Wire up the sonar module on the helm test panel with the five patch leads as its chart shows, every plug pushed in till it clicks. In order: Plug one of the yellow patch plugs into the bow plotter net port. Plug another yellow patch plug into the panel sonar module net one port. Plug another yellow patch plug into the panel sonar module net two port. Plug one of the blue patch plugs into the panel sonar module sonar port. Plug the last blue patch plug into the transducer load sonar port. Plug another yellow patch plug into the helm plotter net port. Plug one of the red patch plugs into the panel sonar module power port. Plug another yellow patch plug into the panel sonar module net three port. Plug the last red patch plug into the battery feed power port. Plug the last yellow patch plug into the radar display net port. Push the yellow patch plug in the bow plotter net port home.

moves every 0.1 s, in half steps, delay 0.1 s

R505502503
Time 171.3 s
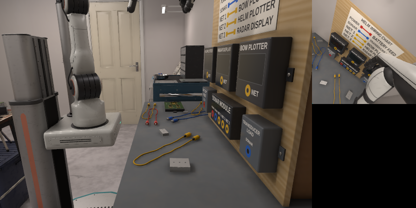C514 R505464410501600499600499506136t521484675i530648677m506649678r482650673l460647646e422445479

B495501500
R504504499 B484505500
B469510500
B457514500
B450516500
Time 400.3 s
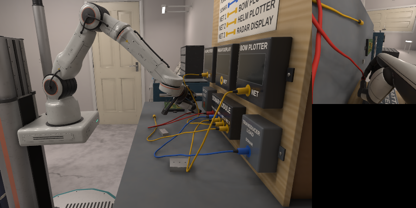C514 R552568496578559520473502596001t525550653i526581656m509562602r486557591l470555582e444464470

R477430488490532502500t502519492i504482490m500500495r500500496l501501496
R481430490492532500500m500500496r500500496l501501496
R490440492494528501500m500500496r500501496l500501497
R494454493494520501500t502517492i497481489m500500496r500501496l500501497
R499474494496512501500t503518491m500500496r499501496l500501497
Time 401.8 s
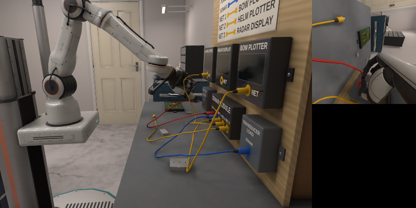C514 R551556492579561493501510599000t524551654i529581658m509564589r486560580l469559572e424451478

R524518499
R514504499
hold
hold
hold
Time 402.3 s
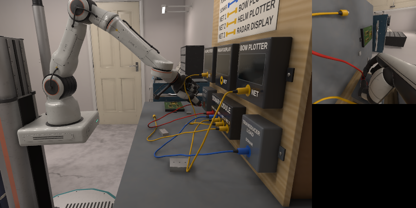C514 R555559493579561494499510599000t524551654i529581658m509564589r486560580l469559572e431454477

hold
hold
hold
hold
R504502499499498496500
R502502498499500494500
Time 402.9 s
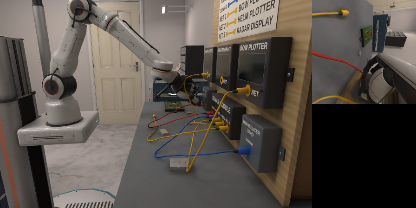C514 R555559493579561494499510599000t524551654i529581658m509564589r486560580l469559572e431454477

R502502498500500492500
R503500497500500492500
R508502498
R510502500500500498500
R510502500
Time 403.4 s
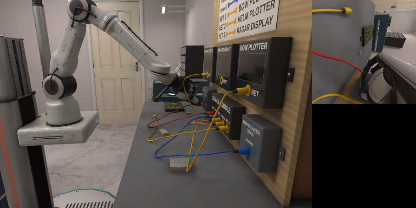C514 R555559492583556494500511599000t524551654i529581658m509564589r486560580l469559572e430454477

R510502498
hold
hold
hold
R506504501
R510504500
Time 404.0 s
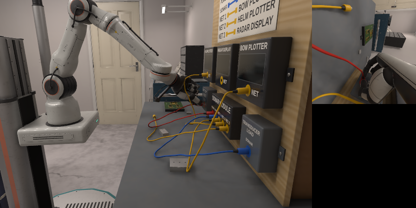C514 R557559492583555494500511599000t524551654i529581658m509564589r486560580l469559572e431455477

hold
hold
hold
R512502499
R516502499
R520502498
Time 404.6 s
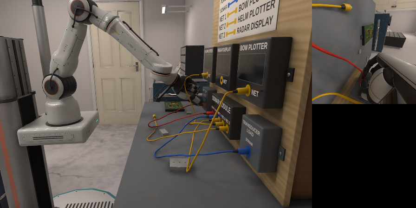C514 R557559492583555494500511599000t524551654i529581658m509564589r486560580l469559572e432455477

R522502497
R522502499
R520504500
R516502499
hold
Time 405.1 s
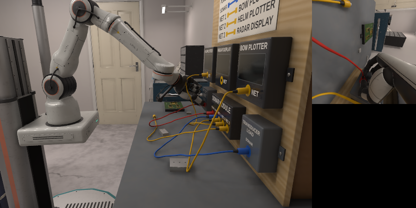C514 R559559492583555494500511599000t524551653i530581657m509564589r486560580l469559572e433456477

hold
R510502498t501510496i499488494
R506502499t499500500i500499500
R504502499t500499500i500501500
Rt501498500i501502500
R504500497t501498500i501502500
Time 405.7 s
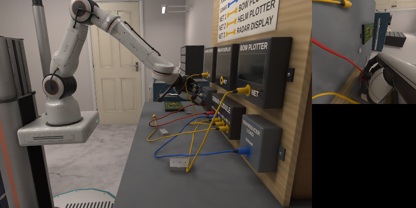C514 R559559492583555494500511599003t524549654i529582658m509564589r486560580l469559572e433456477

R498498498t500497500i500502500
R492492500t499492500i499510499m500499506r500500504l501498504
R487486499t500494501i497510499m500499508r500498505l500498504
R480480500i497506499m500499508r500496506l501497508
R474476501i497500500m500500509r500498508l500499505
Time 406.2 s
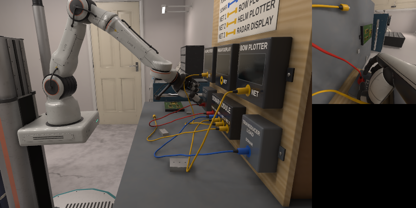C514 R556556492583555494500511599015t524542654i528593657m509563595r486559584l469557576e430454477

R470476502498492502500i498499500m500499508l500500504
R466478503499484504500m500499506r500501505l501500502
R464488502498478509500i499500500r500500503l501500502
R462494504496472511500r500500503l501500502
R462496504496470511500l500500502
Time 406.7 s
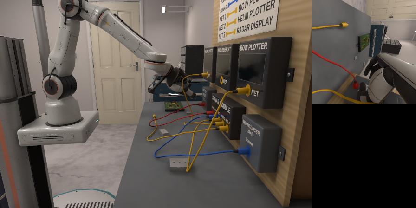C514 R546550493582558504486513598014t525541655i525592657m509561605r486557593l470556582e422451477

R460498504496468511500
R460500506494468511500l500499501
R461500508494468511500
R461500508496468511500
R461500508496470511500
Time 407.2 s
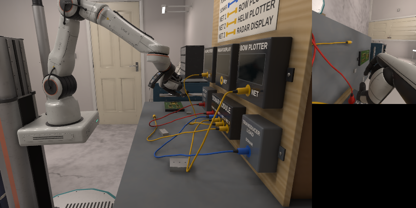C514 R533549496572565524457515589014t525541655i525592657m509561605r486557594l469555584e421451476

R461500510496470511500
R462502512494468511500
R462504512495466513500
R462506512497468513500
R464512512496468511500
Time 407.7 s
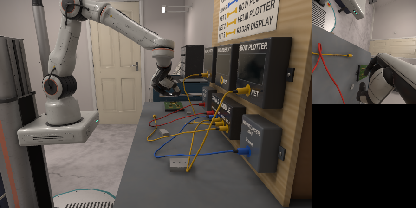C514 R520549500556573539432514572014t525541655i525592657m509561605r486557594l469555584e424452476

R466516513496468511500
R468524515496468511500
R470528514494468511500
R474532514494468511500
R476534513496468511500
